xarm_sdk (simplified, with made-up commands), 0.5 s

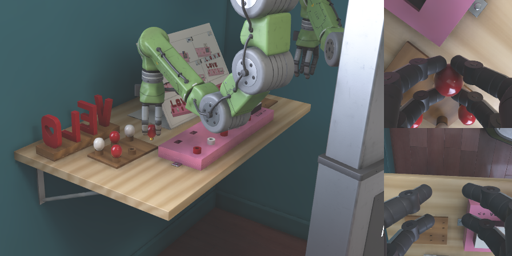R 405 -408 175, 0 0 -100, -35 94 0, 30, tips 18 -23 146, 18 23 147, -18 23 146, -18 -23 147. L 469 192 93, 1 1 -100, -79 61 0, 3, tips 19 10 146, 18 -10 145, -18 -10 145, -18 11 146. Base. Camera -691 1073 732, 68 -61 -40, -65 -76 4
right.set_servo_cartesian([404.5, -407.6, 175.1, -179.9, 0.0, -159.5])
right.set_gripper_position(203)
right.move_thumb(18.3, -23.5, 146.2)
right.move_index(18.4, 22.6, 146.6)
right.move_middle(-18.4, 22.6, 146.2)
right.move_ring(-18.4, -23.4, 146.7)
left.set_servo_cartesian([469.1, 192.0, 93.2, -179.9, 0.4, -127.9])
left.set_gripper_position(23)
left.move_thumb(19.2, 9.8, 145.8)
left.move_index(18.4, -9.6, 145.4)
left.move_middle(-18.4, -9.6, 145.3)
left.move_ring(-18.4, 10.7, 145.7)
base.move(0.0, 0.0, 0.0)

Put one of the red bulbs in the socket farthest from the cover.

right.set_servo_cartesian([404.8, -407.4, 174.9, -179.9, 0.0, -159.5])
right.set_gripper_position(201)
right.move_index(18.4, 22.3, 146.7)
right.move_middle(-18.4, 23.5, 146.4)
right.move_ring(-18.4, -23.8, 146.4)
left.set_servo_cartesian([399.7, 133.5, 108.9, -180.2, 0.0, -72.4])
left.set_gripper_position(0)
left.move_thumb(18.5, 5.4, 144.2)
left.move_index(18.4, -2.1, 142.5)
left.move_middle(-18.4, -2.0, 142.3)
left.move_ring(-18.4, 2.5, 142.4)
